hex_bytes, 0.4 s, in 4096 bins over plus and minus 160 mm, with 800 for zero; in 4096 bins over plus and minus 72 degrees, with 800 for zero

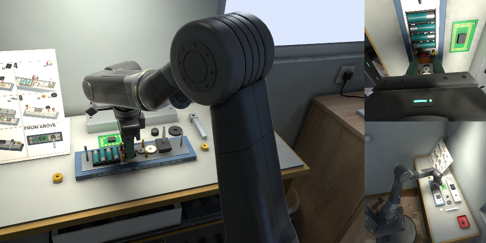R -114 538 609, 0 100 0, -32 0 95, 35. Base. Camera 587, 4 58 82, 100 -7 0

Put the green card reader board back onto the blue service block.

7FD7FD7F5800800800903800800800
